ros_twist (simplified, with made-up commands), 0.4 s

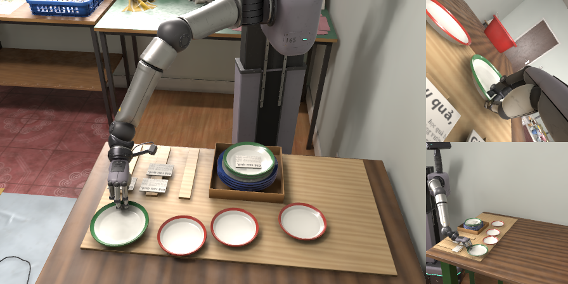R 497 -561 26, 42 -5 -91, 90 -12 42, 1, tips 12 32 104, 19 44 104, 4 47 105, -8 34 51. Base. Camera 1228 -450 796, -77 13 -62, 16 99 1

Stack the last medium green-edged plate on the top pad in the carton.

twist: {linear: {x: 0.005, y: 0.000, z: 0.035}, angular: {x: -0.07, y: -0.52, z: 0.01}}
gripper: {position: 0.000}
thumb: {thumb_x: 0.000, thumb_y: 0.000, thumb_z: 0.000}
index: {index_x: 0.001, index_y: -0.001, index_z: 0.002}
middle: {middle_x: 0.001, middle_y: -0.003, middle_z: -0.001}
ring: {ring_x: 0.000, ring_y: 0.001, ring_z: -0.004}
cmd_vel: {linear: {x: 0.000, y: 0.000}, angular: {z: 0.000}}
